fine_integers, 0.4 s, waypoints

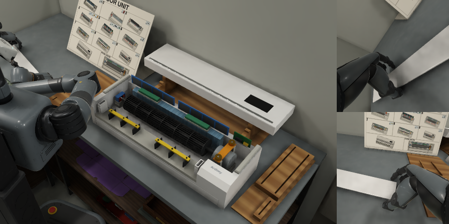R 476 263 20, 23 40 -89, 81 -58 -5, 44, tips 17 5 124, 27 87 125, 6 44 75, -13 40 67. L 667 612 23, 14 20 -97, -93 35 -6, 42, tips 17 -6 123, 27 -86 125, 6 -44 75, -13 -40 67. Base. Camera -554 -849 1165, 66 28 -69, 39 -92 0
47582,26262,1988,-25153,-12772,-5855,4435,1707,468,12396,2721,8705,12537,560,4401,7520,-1308,4005,6712,66720,61244,2298,-16618,23820,1292,4223,1675,-633,12344,2715,-8639,12520,560,-4375,7491,-1310,-4024,6684,0,0,0

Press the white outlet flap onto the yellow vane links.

47571,26285,2025,-25086,-12861,-5812,3813,1712,840,12396,2698,8113,12536,560,4401,7508,-1309,4005,6753,66717,61248,2294,-16662,23840,1375,3404,1678,-1008,12344,2683,-7849,12519,560,-4372,7563,-1322,-4021,6639,0,-2,2
